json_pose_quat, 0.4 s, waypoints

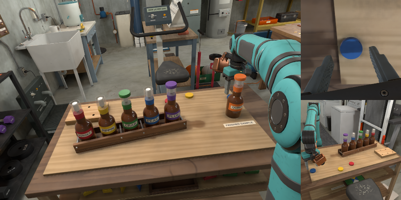R 777 -29 60, 0 0 -100, -43 91 0, 59. Camera -32 201 553, 81 18 -56, 15 -98 -8
{"arm": {"position": [0.777, -0.029, 0.060], "rotation": [0.001, 0.218, -0.976, 0.000], "gripper": 0.059}}

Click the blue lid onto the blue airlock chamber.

{"arm": {"position": [0.777, -0.029, 0.027], "rotation": [0.001, 0.222, -0.975, 0.000]}}
